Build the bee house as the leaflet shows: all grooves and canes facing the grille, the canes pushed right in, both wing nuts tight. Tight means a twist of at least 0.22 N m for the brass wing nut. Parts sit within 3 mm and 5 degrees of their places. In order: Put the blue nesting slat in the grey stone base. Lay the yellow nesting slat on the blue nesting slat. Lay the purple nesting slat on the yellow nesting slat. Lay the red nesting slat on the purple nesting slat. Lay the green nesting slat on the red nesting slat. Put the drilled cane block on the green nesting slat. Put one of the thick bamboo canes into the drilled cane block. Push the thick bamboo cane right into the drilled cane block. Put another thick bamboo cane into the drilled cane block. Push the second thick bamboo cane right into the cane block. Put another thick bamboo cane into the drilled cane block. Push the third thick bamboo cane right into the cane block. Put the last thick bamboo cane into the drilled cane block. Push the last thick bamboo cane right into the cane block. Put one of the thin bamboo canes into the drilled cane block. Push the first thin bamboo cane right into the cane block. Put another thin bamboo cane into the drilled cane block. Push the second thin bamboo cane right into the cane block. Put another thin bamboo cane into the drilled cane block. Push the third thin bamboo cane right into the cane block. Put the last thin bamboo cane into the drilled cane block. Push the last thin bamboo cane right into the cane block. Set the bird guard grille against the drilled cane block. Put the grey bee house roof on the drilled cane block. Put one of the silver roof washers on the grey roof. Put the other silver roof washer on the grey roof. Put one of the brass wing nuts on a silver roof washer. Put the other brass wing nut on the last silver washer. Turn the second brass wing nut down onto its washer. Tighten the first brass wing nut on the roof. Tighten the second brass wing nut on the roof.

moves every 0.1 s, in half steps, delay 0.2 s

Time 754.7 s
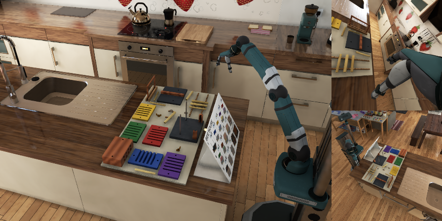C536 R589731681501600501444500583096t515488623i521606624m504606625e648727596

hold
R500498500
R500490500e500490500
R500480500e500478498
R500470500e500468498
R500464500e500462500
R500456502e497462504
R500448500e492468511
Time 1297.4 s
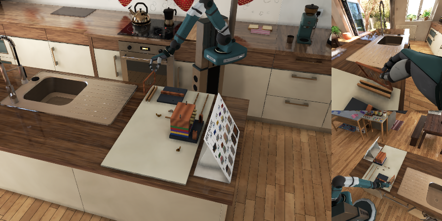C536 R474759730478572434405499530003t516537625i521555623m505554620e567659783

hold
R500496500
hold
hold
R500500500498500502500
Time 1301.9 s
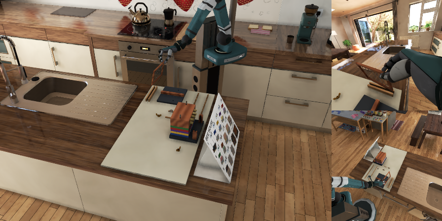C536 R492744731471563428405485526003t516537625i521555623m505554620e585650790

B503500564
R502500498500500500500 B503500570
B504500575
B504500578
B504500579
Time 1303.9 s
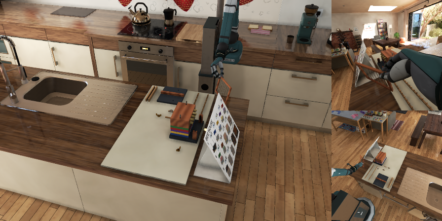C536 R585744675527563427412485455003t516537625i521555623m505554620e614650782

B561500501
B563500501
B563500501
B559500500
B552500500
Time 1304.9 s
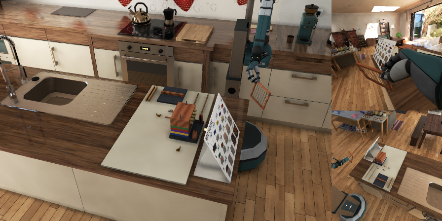C536 R637744660526563427412485455003t516537625i521555623m505554620e667650766

B513500475
R502500498 B521499462
B528499452
B535498444
R500500500500500500500 B540498436
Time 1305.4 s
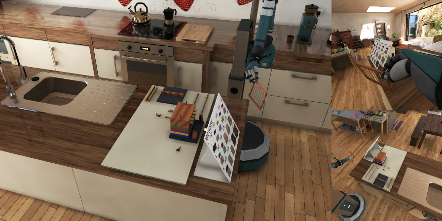C536 R635744660522563425409485461003t516537625i521555623m505554620e671650764

B543497429
R500500500 B545497425
B546497424
R498500500 B546497425
B544497428
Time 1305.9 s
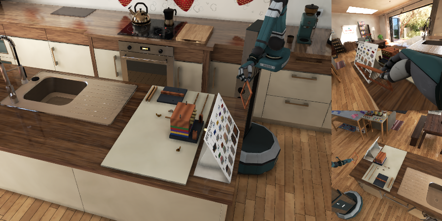C536 R622744662503563422402485484003t516537625i521555623m505554620e683650754

B541497433
B536498441
B531498450
B524499460
R500498500 B516499473
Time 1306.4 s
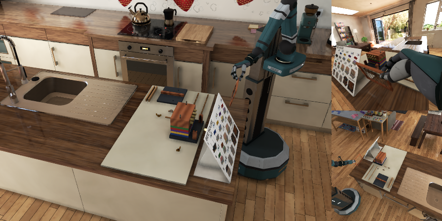C536 R609744668481563425402485512003t516537625i521555623m505554620e693651741

B509499485
R500500500
hold
hold
hold
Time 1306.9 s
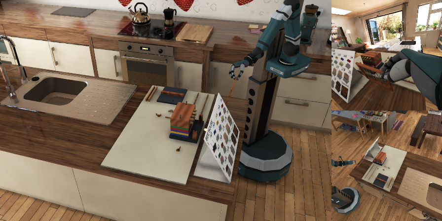C536 R607744670476563426403485518003t516537625i521555623m505554620e696650736

hold
R488500496 B500500500
R473502490
R452504483500502500500
R436504479500504500500
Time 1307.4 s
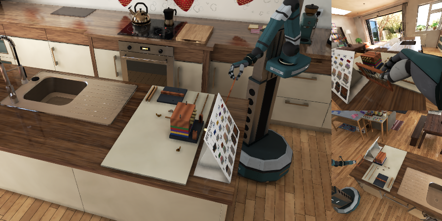C536 R606744670476563426403485519003t516537625i521555623m505553620e695651736

R429504474
R429504472
R432504467
R435504461
R440504454500498500500
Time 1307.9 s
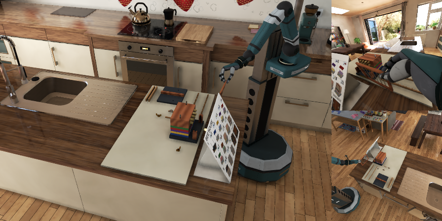C536 R590745663475563427403485520003t516537625i521555623m505553620e684656730

R444504448
R449502445500496502500
R453502441500496502500
R456502440500496502500
R456502438498496500500
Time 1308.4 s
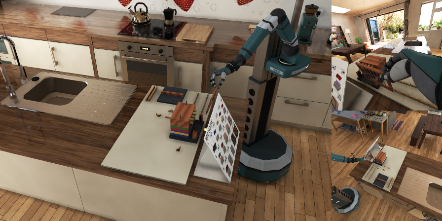C536 R573746648477563426403485518003t516537625i521555623m505553620e673664722

R456502438498496500500
R456504440500496502500
R459506442500496502500
R463510447
R469516458500498500500
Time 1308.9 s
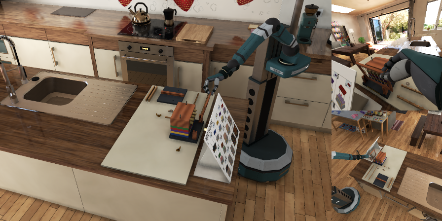C536 R561748632480563425402485514003t516537625i521555623m505553620e664676713

R476518467
R481516475498498502500
R486514482
R491508489
R497502496500500500500
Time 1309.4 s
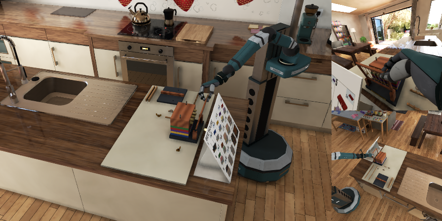C536 R554752622481563425402485512003t516537625i521555623m505553620e658688707

hold
R502498502
hold
hold
R500502500
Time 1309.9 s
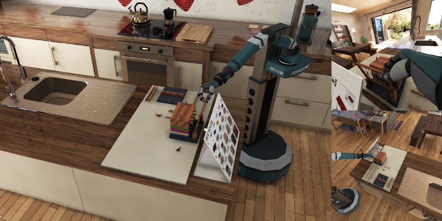C536 R553752621481563425402485512003t516537625i521555623m505553620e657690706

R500504500
R500504502
R500506502
R500506500
R500504500
R500504500
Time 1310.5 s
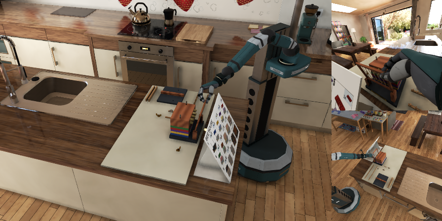C536 R553753621481563425402485512003t516537625i521555623m505553620e657690706

hold
R500504500
hold
hold
R500502500
R500500500
R500498498
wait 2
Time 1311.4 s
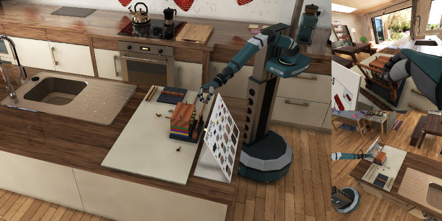C536 R553754621481563425402485512003t516537625i521555623m505553620e656691706

R500498500
hold
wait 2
R500498498
R498500498
hold
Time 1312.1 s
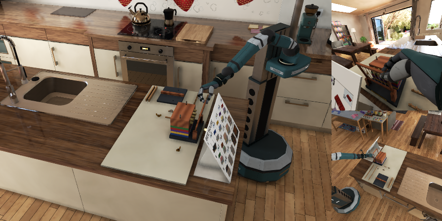C536 R553754621481563425402485512003t516537625i521555623m505553620e656691706

R500504500
hold
R500504500
hold
hold
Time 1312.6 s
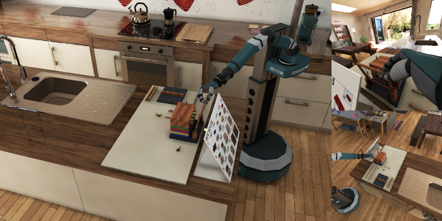C536 R553754620481563425402485512003t516537625i521555623m505553620e656691706

hold
R500500502
R498500502498502498500
R496502503
R493502505497504496500
R491504505497504496500
R491506505497504496500
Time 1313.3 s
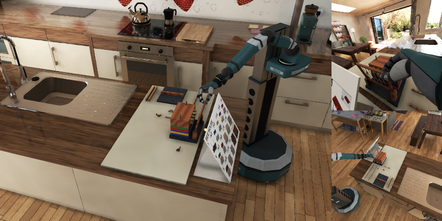C536 R552755621481563424402486513003t516537625i521555623m505553620e656692706

R491508505497504494500
R491512505497504494500
R491516505497504494500
R491518505497504494500
R491520505499504496500
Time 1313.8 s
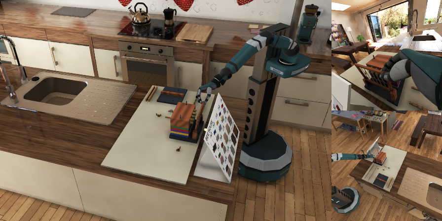C536 R550757622482561423402492517003t516537625i521555623m505553620e655694706

R494524503498502498500
R496522503498502498500
R497516504
R498510502
hold
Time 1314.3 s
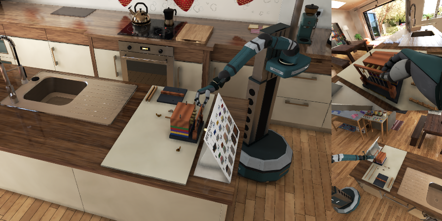C536 R549762623482561422402496520003t516537625i521555623m505553620e653698705

hold
hold
R500502502
R500504502
R500508502
R500510502
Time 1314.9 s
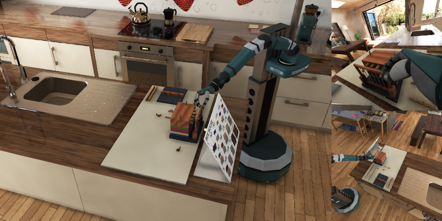C536 R548764623482561422402496520003t516537625i521555623m505553620e652699705

R500512502
R500512500
R498514500m500496498
R498516500
hold
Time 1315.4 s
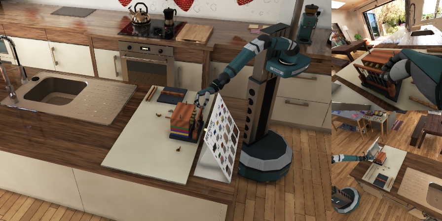C536 R549765623482560422402496520003t516537625i521555623m505553620e652699705

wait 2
Rm500498499
hold
R499510496499502496500
R499508494496502497500
R499504496496502497500
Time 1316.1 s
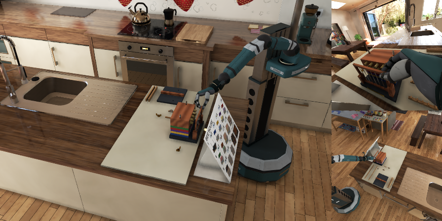C536 R549766623481560422402495520002t517536625i521554623m506553621e652700705

R501502496496502497500
R501500496496502497500
R499498496494502499500
R499500496494502499500
R500502498494502499500
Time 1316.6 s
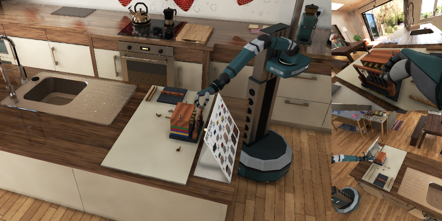C536 R549766624481558421402497521003t517536625i521554623m506553621e652699705

R500502498492504499500
R498504498492504499500
R501506496492504499500
R501508496492504497500
R501508496492504499500
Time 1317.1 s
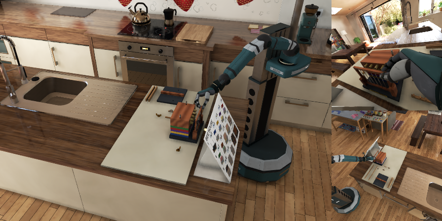C536 R548766624479553418403499524003t516536625i521554623m506553621e652699705

R501510496492502499500
R501510496494502499500
R501510496
hold
R500510498
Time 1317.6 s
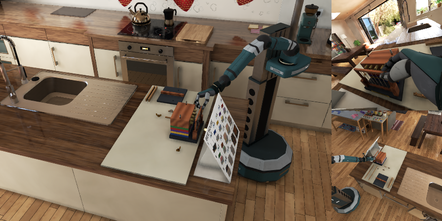C536 R548766624477548415404501526003t516537625i521554623m506554621e652700705

hold
hold
R501506496
R499502496
R499498496
R498492498
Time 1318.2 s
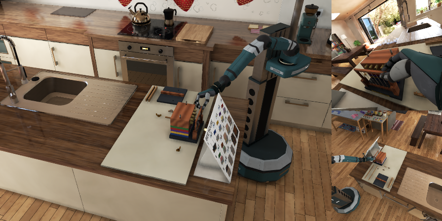C536 R549766623477548415404501527003t516537625i521554623m506555621e652700705

R499496496m500498499
R499500496
R500504498
R498506498
R499508496
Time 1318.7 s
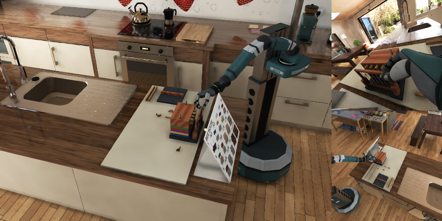C536 R548766623477548415404502526003t516537625i521554623m505555621e652700705

R501508496m500499500
hold
hold
Rm500499499
hold
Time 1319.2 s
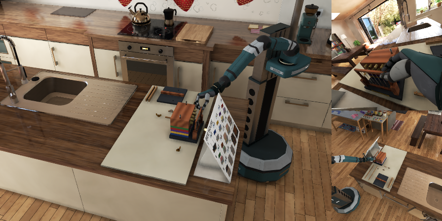C536 R548767623477548415404501527003t516537625i521554623m506555621e652701705

Rt499498499i500506501m500506502
Rt500496499m501508503
Rt501497498i500507501m501509504
Rt501496499i500503501m501509504
Rt499493500i500500501
Rt498495501i500498500m500508503
Rt498497501m499508502
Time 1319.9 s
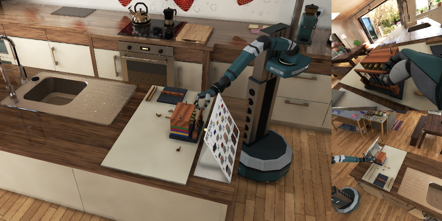C536 R549768623477548415404501527012t516532623i521562624m506557623e652701705

Rm499507501
Rm499506501
Rm500506501
Rm501507502
Rm502508502
Rm502508503
R499500496m503509504
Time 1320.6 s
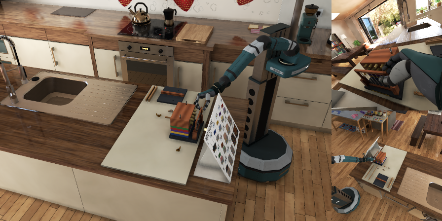C536 R549768623477548415404501527016t514528625i521560624m506557622e652701705

R501494504m502509504
R506486515498502500500m501509504
R512478530m499508502
R519470539500502500500m498504500
R526460548500504500500t500501500i500499500m498496499
